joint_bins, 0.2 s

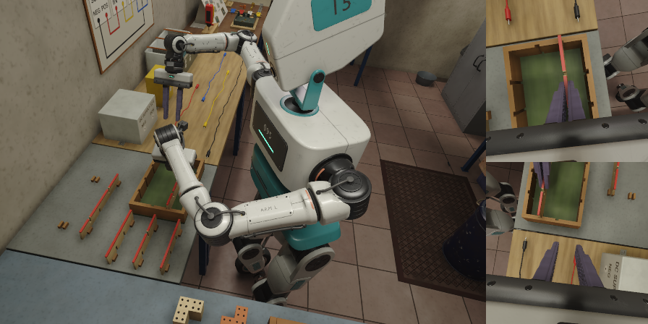R joints 87 102 -76 120 -71 85 -42, 335 -400 1021, 17 29 -94, 87 -49 0, 34. L joints 74 -8 -80 78 -96 81 -36, 349 -195 919, -18 -31 -94, -87 50 0, 5. Torso joints 384. Base. Camera 484 578 1733, -31 -66 -69, -93 35 9

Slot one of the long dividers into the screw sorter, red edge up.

128 128 128 128 128 128 128 68 125 128 126 127 126 125 127 0 128 128 128 128
